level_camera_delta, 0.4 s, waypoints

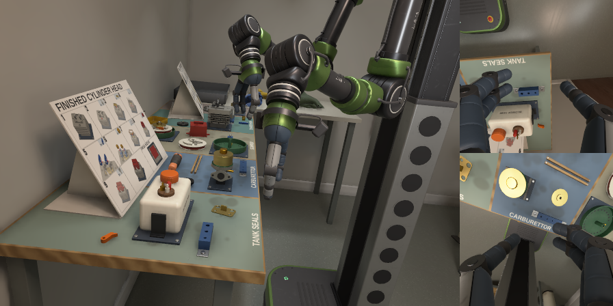R 65 204 953, -3 100 6, -41 -7 91, 46, tips 0 -32 145, 12 31 146, -12 31 147. L 101 250 550, 0 100 0, -22 0 -97, 68, tips 0 43 145, 12 -42 147, -12 -42 147. Base. Camera 426, 3 34 94, 100 -9 0

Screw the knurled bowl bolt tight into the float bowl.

done
